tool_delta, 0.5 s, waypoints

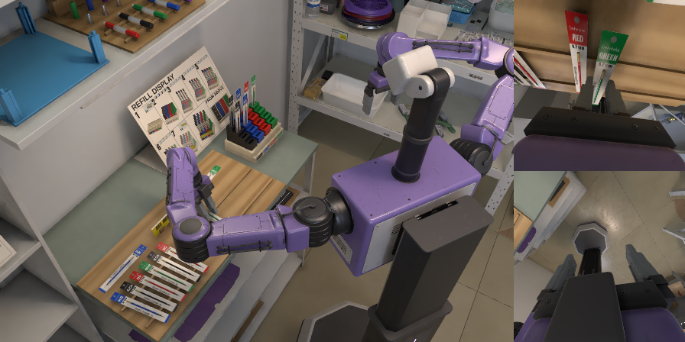R 373 968 1179, 0 100 0, 90 0 43, 94. L -168 1209 941, 34 91 -24, 58 0 82, 24. Base. Camera 1265, -1 73 68, 100 1 0

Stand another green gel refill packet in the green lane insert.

R500500500 L495662413500559499491 B500500500
